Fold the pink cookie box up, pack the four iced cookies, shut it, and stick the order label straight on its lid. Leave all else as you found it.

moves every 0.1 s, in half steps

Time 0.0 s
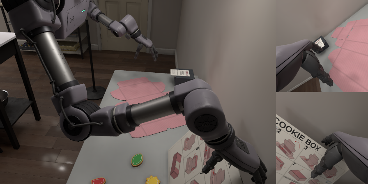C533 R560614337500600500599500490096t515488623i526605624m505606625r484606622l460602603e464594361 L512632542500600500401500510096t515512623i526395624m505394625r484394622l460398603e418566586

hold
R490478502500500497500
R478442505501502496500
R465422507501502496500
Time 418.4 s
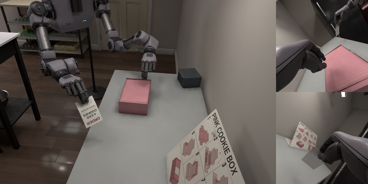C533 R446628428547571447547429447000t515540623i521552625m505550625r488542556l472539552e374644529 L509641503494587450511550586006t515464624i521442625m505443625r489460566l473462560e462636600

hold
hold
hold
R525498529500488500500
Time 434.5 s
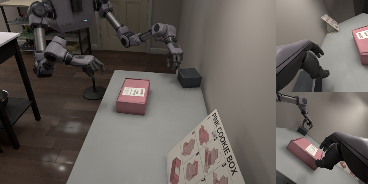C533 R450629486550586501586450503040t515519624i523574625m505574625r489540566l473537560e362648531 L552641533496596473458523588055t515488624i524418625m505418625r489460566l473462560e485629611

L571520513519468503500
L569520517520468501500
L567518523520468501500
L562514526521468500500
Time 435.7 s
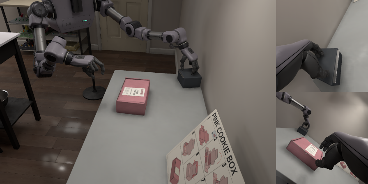C533 R450629486550586501586450503040t515519624i523574625m505574625r489540566l473537560e362648531 L578652544500600500425501566055t515489624i524418625m505418625r489460566l473462560e492609604

L492528506
hold
hold
hold
Lt501501501
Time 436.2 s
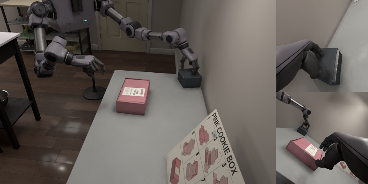C533 R451629486550586501586450503040t515519624i523574625m505574625r489540566l473537560e362648531 L578652544501600500425501566055t515488624i524418625m505417625r489460566l473462560e492610605

L488528505502502501500
L480528504502508501500t501502501
L475528505500514500500t501503501
L470528504500516500500t501505501
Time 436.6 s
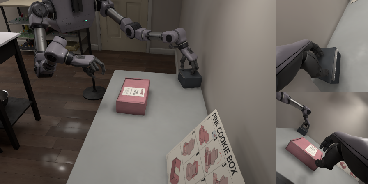C533 R451629486551586501586449503040t515519624i523574625m505574625r489540566l473537560e362648531 L577652544501600500428501570050t513483624i524418625m505417625r489460566l473462560e492612605

L473528503500514503500t503509501
L477528502500508503500t504513501
Lt506516501
Lt506517501
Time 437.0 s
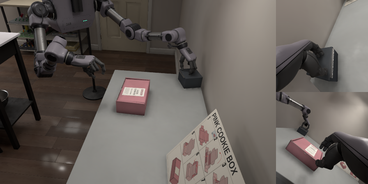C533 R451628486551586501586449503040t515519624i523574625m505574625r489540566l473537560e362648531 L575652544501600500433501574048t512480624i524418625m505418625r489460566l473462560e491614606

Lt506518501
L489522504t507519501
L496506502500500500500t507519500
L502490501t506518500
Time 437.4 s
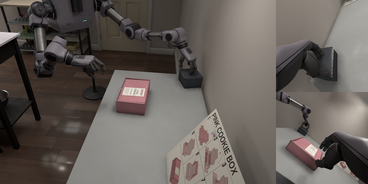C533 R451629486550586501586450503040t515519624i523574625m505574625r489540566l473537560e362648531 L575652544500600501433500574060t518493625i524418625m505418625r489460566l473462560e492612606

L503472500t501512499
L504456498t497487500i500505500m500505499r500500499l500500499
L501448498t495499500i500499500m500499500r500500501l500500499
L500454500t496497500i500499500m500499500r500500501l500501500
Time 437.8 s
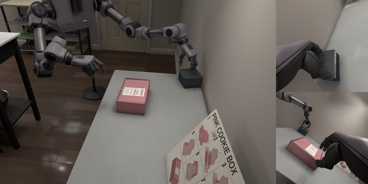C533 R450629486550586501586450503040t515519624i523574625m505574625r489540566l473537560e362648531 L575644544501600500433501574059t517494625i523420625m505420625r489460566l473462559e493610605

L500476500t498500500r500500501l500500501
Lt500495499
Lt500492499r500500499
Lt500491500i500505500m500505500r500500498l500500499
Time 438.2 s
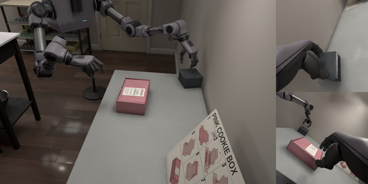C533 R450629486550586501586450503040t515519624i523574625m505574625r489540566l473537560e362648531 L575641544501600500433501574058t515491624i524418625m505418625r489460566l473462560e493608605

L500500500t500499500i500499500m500499500r500500499
Lt500499500i500499500m500499500
Lr500500501 B507500496
Ll500500501 B518500489
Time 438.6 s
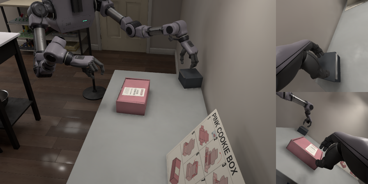C533 R450629486550586501586450502040t515519624i523574625m505574625r489540566l473537560e363648530 L575641543501600500433500574056t515489624i524418625m505418625r489460566l473463559e494608604

B526500483
B523500485
hold
hold
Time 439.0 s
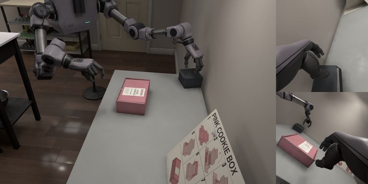C533 R451628476550586499586450499040t515519624i523574625m505574625r489540566l473537560e365648525 L578640528501600500436501577056t515489624i524418625m505418625r489460566l473463560e499608593

hold
hold
hold
hold
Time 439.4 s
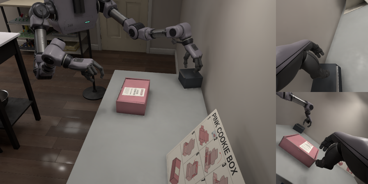C533 R451629477550586499586450499040t515519624i523574625m505574625r489540566l473537560e365648525 L578640529501600500436501577056t515489624i524418625m505418625r489460566l473463560e498608594

hold
Li500499500
Lt499508501i501488499m500494500r500500502
Lt499524499i503473494m500482498r500497518l500501509
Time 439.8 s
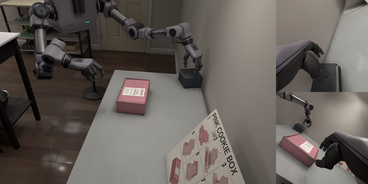C533 R451629477550586499586450499040t515519624i523574625m505574625r489540566l473537560e365648525 L578640529501600500436501577066t515493625i524411625m505415625r489460568l473463560e498608594

Lt500540489i504459484m500464490r498467544l498487534
Lt501536485i504463481m500459483r494428541l490448543
Lt501524485r493415515l483417514
Lt501511491i501490492r495442494l485430490
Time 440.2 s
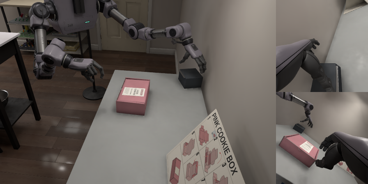C533 R451629477550586499586450499040t515519624i523574625m505574625r489540566l473537560e365648525 L578641529501600500436501577096t515534610i529370606m505372609r483383611l460397600e498608594

Lt500505495m500493495r497473488
Li500499499r499490494l498489490
L500502503500504500500i500502502m500500501r500498499
L498506511500516500500t500498502i500501501m500502501
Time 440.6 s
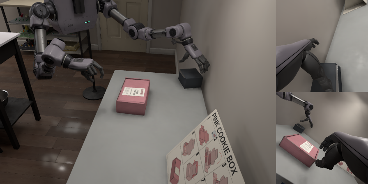C533 R451629477550586499586450499040t515519624i523574625m505574625r489540566l473537560e365648525 L577641530501600500438501578096t515537607i529369605m505368607r481369603l456377585e498609594

L497510521498526499500t500495504i500502502m500503502r500502502
L496514526497530500500t500500499m500501500
L495516527497530500500t500502498
L496512526497530500500i500501501
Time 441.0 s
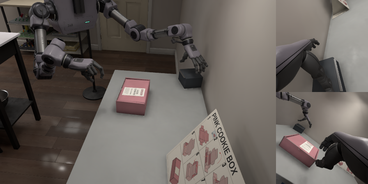C533 R451629477550586499586450499040t515519624i523574625m505574625r489540566l473537560e365648525 L577644535502600498457502590096t515536608i529370607m505370608r481370605l455377584e501613600

L498512524497530500500
L499510523497530500500
L498510524497530500500m500500501
L499510520497524500500
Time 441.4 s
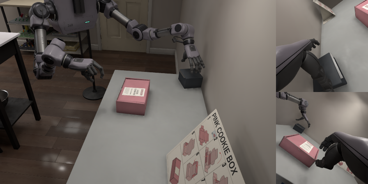C533 R451629477550586499586450499040t515519624i523574625m505574625r489540566l473537560e365648525 L576646540501600496479504598096t515537607i529371607m505370608r481370605l455377584e504615605

L498508514497516500500
L499504507499508502500
hold
L500498500500500500500
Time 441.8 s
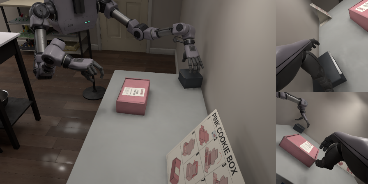C533 R451629477550586499586450499040t515519624i523574625m505574625r489540566l473537560e365648525 L576647541501600495484505599096t515537607i529371607m505370608r481370605l455377584e505614607

hold
hold
L500528500t500497502i500502502m500502502r500502502l501502503
L500554500i500502501m500501500r501505504l501504505
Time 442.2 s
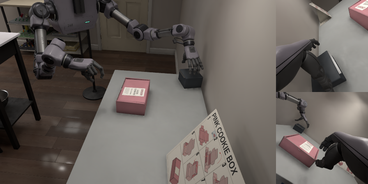C533 R451629477550586499586450499040t515519624i523574625m505574625r489540566l473537560e365648525 L576651542501600495484505599096t515536608i529372608m505371609r481371606l456378586e505615607

L500558500t500499501i500501501m500501501r500501501l500501502
L500544500t500496502i500503503m500504503r500503503l501503503
L500530500t500495505i500504504m500505504r500504504l501503504
L500520500i499505504m500505504
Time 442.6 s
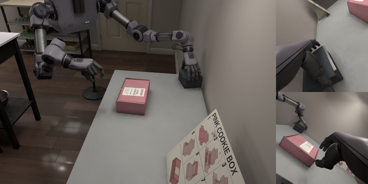C533 R451629477550586499586450499040t515519624i523574625m505574625r489540566l473537560e365648525 L576659542501600495484505599096t515533610i528375612m505375613r482376610l457383591e504617608

Lt499497502i500501500m500500499r500504503l500502502
Lt499495502i500500499l500501501
Li500500499m500498498
hold
Lt500495503
